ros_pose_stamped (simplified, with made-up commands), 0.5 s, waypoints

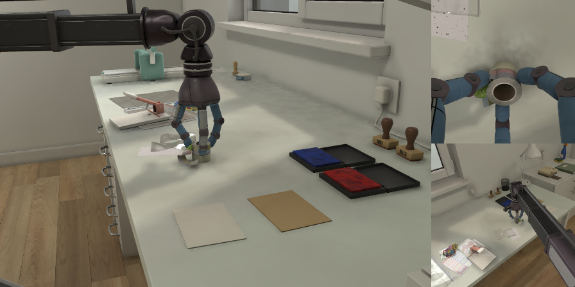R 322 -698 38, -1 0 -100, 14 -99 0, 39, tips 0 -26 146, 25 12 147, -25 13 147. Camera -482 -1164 345, 84 45 -32, 46 -89 -3
pose: {position: {x: 0.3218, y: -0.6977, z: 0.0376}, orientation: {x: -0.998, y: -0.069, z: 0.004, w: 0.001}}
gripper: {position: 0.0387}
thumb: {thumb_x: 0.0000, thumb_y: -0.0258, thumb_z: 0.1464}
index: {index_x: 0.0248, index_y: 0.0122, index_z: 0.1467}
middle: {middle_x: -0.0252, middle_y: 0.0135, middle_z: 0.1471}

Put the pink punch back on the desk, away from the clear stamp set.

pose: {position: {x: 0.3217, y: -0.6977, z: 0.0415}, orientation: {x: -0.998, y: -0.069, z: 0.004, w: 0.001}}
gripper: {position: 0.0481}
thumb: {thumb_x: 0.0000, thumb_y: -0.0328, thumb_z: 0.1464}
index: {index_x: 0.0278, index_y: 0.0172, index_z: 0.1467}
middle: {middle_x: -0.0278, middle_y: 0.0156, middle_z: 0.1462}
